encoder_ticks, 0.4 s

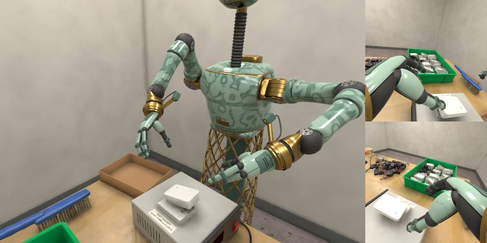R joints 140 -15 1 102 120 -30 -81, 488 -17 240, 5 59 -81, 100 -5 3, 74, tips 13 -4 104, 18 83 105, 3 83 105. L joints 116 62 44 92 8 -17 -28, 501 187 258, 13 -82 -55, -99 -10 -9, 50, tips 13 3 105, 13 -82 105, 5 -37 62. Torso joints 686. Camera 864 358 529, -74 -57 -36, -61 79 2
3637,1872,2055,3209,3413,1708,1131,74,13,-4,104,18,83,105,3,83,105,3373,2754,2547,3092,2136,1860,1725,50,13,3,105,13,-82,105,5,-37,62,686

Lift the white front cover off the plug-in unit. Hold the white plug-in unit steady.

3456,1949,2328,2959,3163,2094,1186,74,13,-4,104,18,82,105,3,82,105,3195,2644,2607,2935,2164,1781,1665,50,13,2,105,12,-82,106,6,-37,63,686
